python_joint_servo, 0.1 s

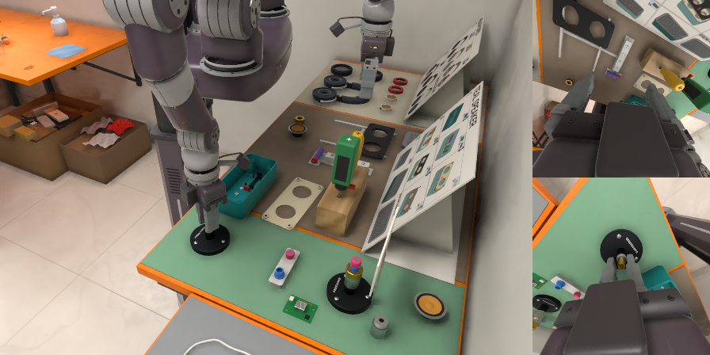R joints 96 43 45 118 0 -27 36, 42 -370 861, 0 -1 -100, -74 67 0, 21. L joints -35 22 21 108 0 29 35, 350 -17 1051, 0 0 -100, 0 -100 0, 94. Torso joints 834. Base. Camera 287 -953 1462, -15 77 -61, 98 20 0
right.servo_j([1.670, 0.751, 0.788, 2.062, 0.000, -0.468, 0.632])
right.gripper.move(0.021)
left.servo_j([-0.615, 0.385, 0.373, 1.882, 0.000, 0.504, 0.615])
left.gripper.move(0.094)
torso.move(0.834)
base.move(0.000, 0.000, 0.000)

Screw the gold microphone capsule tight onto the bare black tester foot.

right.servo_j([1.678, 0.746, 0.792, 2.058, -0.007, -0.462, 0.107])
